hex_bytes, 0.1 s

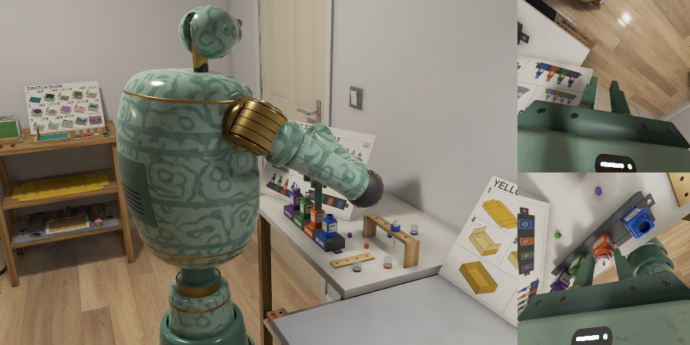R 166 584 1363, -1 100 2, -11 2 -99, 35. L -75 514 1732, 1 100 -1, -70 1 72, 24. Base. Camera 691, -1 33 94, 100 3 0

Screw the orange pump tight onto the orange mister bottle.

8008008008057FD56EAF4800800800800800800C88800800800
